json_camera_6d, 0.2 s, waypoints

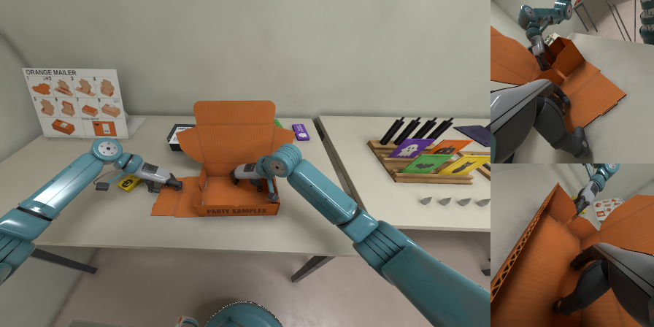R 5 79 591, 5 55 84, -92 -29 25, 75, tips 13 0 124, 20 90 125, 4 90 125. L -278 101 594, 6 67 74, -100 8 1, 34, tips 16 -12 108, 16 -79 108, 6 -43 74. Base. Head 5 47. Camera 502, 0 -68 -73
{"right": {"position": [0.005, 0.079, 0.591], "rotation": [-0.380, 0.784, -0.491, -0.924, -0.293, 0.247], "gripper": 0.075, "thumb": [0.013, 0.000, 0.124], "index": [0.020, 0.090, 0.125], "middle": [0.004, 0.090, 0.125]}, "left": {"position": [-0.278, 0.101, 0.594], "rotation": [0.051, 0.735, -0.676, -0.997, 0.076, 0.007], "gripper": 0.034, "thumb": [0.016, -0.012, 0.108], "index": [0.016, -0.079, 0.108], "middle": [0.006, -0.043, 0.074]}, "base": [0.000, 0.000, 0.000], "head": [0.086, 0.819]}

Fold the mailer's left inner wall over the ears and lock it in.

{"right": {"position": [0.008, 0.090, 0.601], "rotation": [-0.375, 0.782, -0.498, -0.925, -0.278, 0.261], "gripper": 0.071, "thumb": [0.015, 0.005, 0.125], "index": [0.021, 0.089, 0.126], "middle": [0.004, 0.090, 0.125]}, "left": {"position": [-0.268, 0.094, 0.587], "rotation": [0.043, 0.728, -0.684, -0.995, 0.093, 0.037], "gripper": 0.018, "thumb": [0.016, -0.018, 0.106], "index": [0.016, -0.079, 0.108], "middle": [0.006, -0.043, 0.075]}, "base": [0.000, 0.000, 0.000], "head": [0.078, 0.821]}
